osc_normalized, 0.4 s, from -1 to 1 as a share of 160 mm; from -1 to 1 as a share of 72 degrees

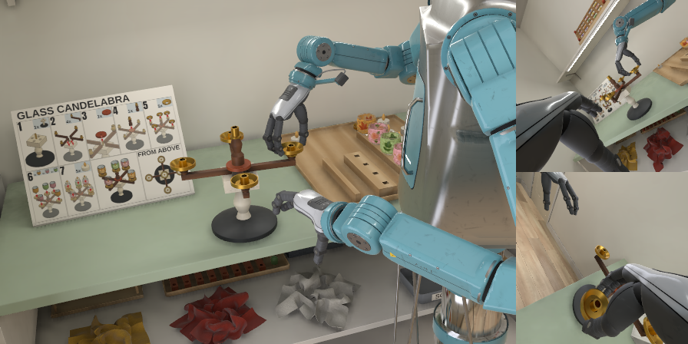R 393 -225 195, -2 1 -100, 69 73 -1, 53, tips 16 11 125, 24 80 125, 6 79 125. L 325 113 173, 39 -37 -84, -62 57 -54, 96, tips 15 12 123, 21 -106 124, 4 -106 125. Base. Camera 171 1050 763, 21 -87 -44, -98 -19 -8

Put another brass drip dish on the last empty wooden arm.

[0.001, -0.001, -0.037, 0.000, 0.000, 0.000, 0.20, 0.000, 0.000, 0.000, 0.000, 0.000, 0.000, 0.000, 0.000, 0.000, 0.000, 0.000, 0.000, 0.000, 0.000, 0.000, -1.00, 0.000, 0.000, 0.000, 0.000, 0.000, 0.000, 0.000, 0.000, 0.000, 0.000, 0.000, 0.000]
